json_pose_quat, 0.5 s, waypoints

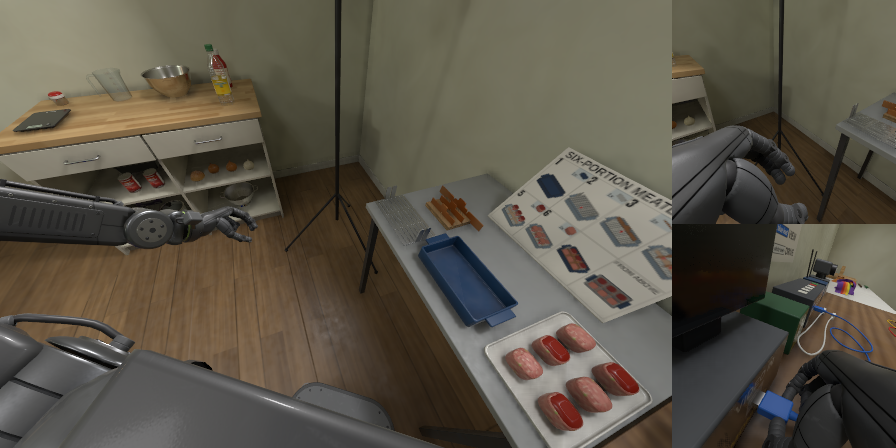R 256 -788 32, 23 -38 -90, -82 -57 3, 8, tips 15 24 91, 15 52 92, 5 38 53, -8 36 47, -18 35 43. L 407 310 208, 14 -64 -76, -97 -25 4, 27, tips 13 -20 104, 20 -59 105, 6 -59 105, -8 -34 55, -18 -33 50. Base. Camera 127 19 638, 63 16 -76, 25 -97 0
{"right": {"position": [0.256, -0.788, 0.032], "rotation": [0.120, 0.865, -0.447, 0.194], "gripper": 0.008, "thumb": [0.015, 0.024, 0.091], "index": [0.015, 0.052, 0.092], "middle": [0.005, 0.038, 0.053], "ring": [-0.008, 0.036, 0.047], "little": [-0.018, 0.035, 0.043]}, "left": {"position": [0.407, 0.310, 0.208], "rotation": [0.229, 0.746, -0.567, 0.264], "gripper": 0.027, "thumb": [0.013, -0.020, 0.104], "index": [0.020, -0.059, 0.105], "middle": [0.006, -0.059, 0.105], "ring": [-0.008, -0.034, 0.055], "little": [-0.018, -0.033, 0.050]}, "base": [0.000, 0.000, 0.000]}

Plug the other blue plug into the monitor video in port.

{"right": {"position": [0.262, -0.795, 0.033], "gripper": 0.000, "thumb": [0.019, 0.050, 0.075], "index": [0.021, 0.028, 0.073], "middle": [0.005, 0.037, 0.053], "ring": [-0.009, 0.036, 0.047], "little": [-0.018, 0.034, 0.044]}, "left": {"position": [0.408, 0.310, 0.208], "thumb": [0.012, -0.019, 0.105], "middle": [0.005, -0.059, 0.105]}}
